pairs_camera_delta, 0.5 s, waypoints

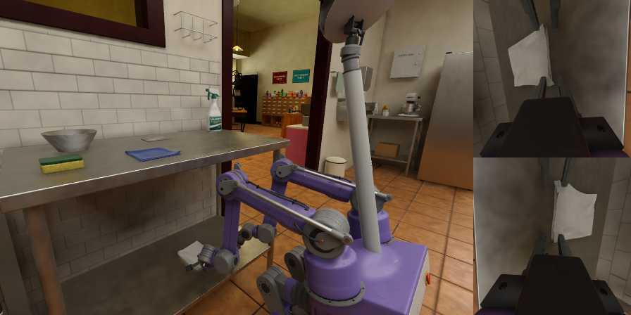R -94 530 1209, -63 67 40, -54 -74 39, 24. L -173 550 1130, -22 57 79, 54 75 -39, 24. Camera 1102, 2 -97 -25

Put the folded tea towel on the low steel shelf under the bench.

R: position x=+3 y=-2 z=-1 rotation rx=-0.8 ry=+0.1 rz=-0.4 | L: position x=+3 y=-2 z=-2 rotation rx=-0.5 ry=+0.1 rz=-0.5
